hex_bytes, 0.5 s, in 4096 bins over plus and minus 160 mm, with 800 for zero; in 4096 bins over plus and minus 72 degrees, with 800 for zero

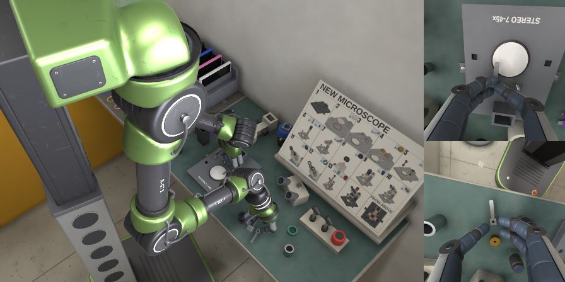R 145 1219 623, -6 100 4, -85 -7 53, 15, tips 0 -17 145, 12 15 147, -12 15 147. L 65 1219 864, 7 99 -7, -64 10 77, 0, tips 0 8 144, 12 -4 146, -12 -7 147. Base. Camera 1991, 0 78 63, 100 0 0

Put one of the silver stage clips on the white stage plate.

8038037FE800800800E1780080080080080080080080080080280C877800800800FFF800800800800800800800800800800800800
